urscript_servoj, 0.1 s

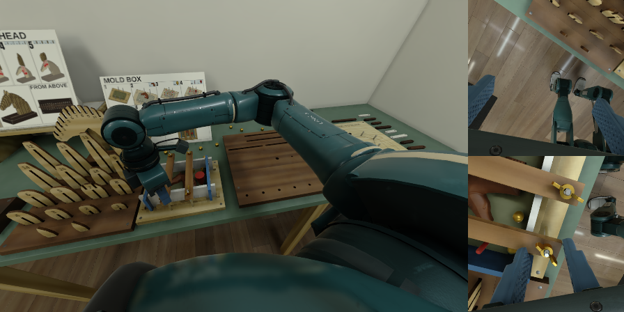R joints 89 17 -88 101 90 -92 165, 401 -4 83, 0 0 -100, -99 -16 0, 38. L joints -25 135 36 91 130 -92 25, 438 325 298, 0 0 -100, 0 -100 0, 110. Torso joints 378. Base. Head -31 43. Camera 100 -43 441, 62 -38 -68, -52 -85 0
servoj([1.5615, 0.2930, -1.5350, 1.7674, 1.5703, -1.6089, 2.8838]) # right
rq_move(167) # right
servoj([-0.4321, 2.3617, 0.6296, 1.5818, 2.2732, -1.6008, 0.4416]) # left
rq_move(0) # left
set_torso([0.378])
set_base([0.000, 0.000, 0.0000])
set_head([-0.5495, 0.7503])

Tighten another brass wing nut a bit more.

servoj([1.5662, 0.2959, -1.5307, 1.7712, 1.5762, -1.6139, 2.8852]) # right
set_head([-0.5477, 0.7499])
